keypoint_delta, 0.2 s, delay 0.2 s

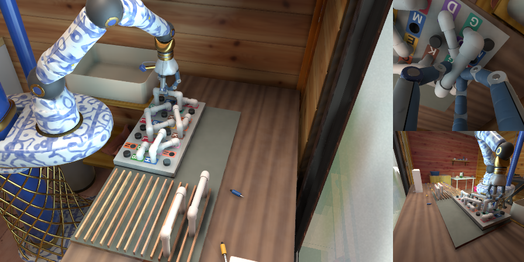R -111 789 1165, 0 100 0, 27 0 96, 11, tips 0 -19 146, 5 9 143, -6 9 142. Base. Camera 920, 0 65 76, 100 -1 0

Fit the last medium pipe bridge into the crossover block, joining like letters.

R499513496504501518498500497t500524487i483484485m516485486 B500500500
